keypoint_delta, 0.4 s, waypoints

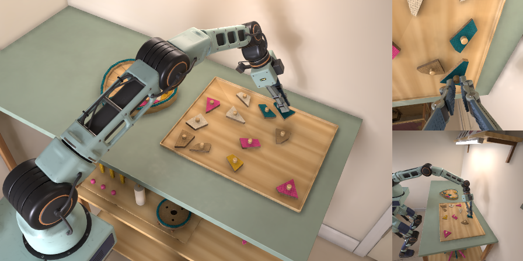R 315 879 888, 53 84 -12, 24 -2 97, 13. Base. Camera 974, 3 75 66, 100 -4 0

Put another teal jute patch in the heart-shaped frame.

R385487506461500456474501421 B500500500
